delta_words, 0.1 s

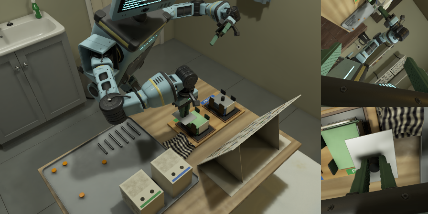R 72 890 877, -2 100 1, -77 -1 -64, 17. L 276 774 1323, -52 20 -83, 38 -81 -44, 110. Base. Camera 1029, -3 69 72, 100 4 0

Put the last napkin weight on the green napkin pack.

R right 43 down 6 away 21 tipaway 0 close 10 L right 0 tipaway 0 B500500500
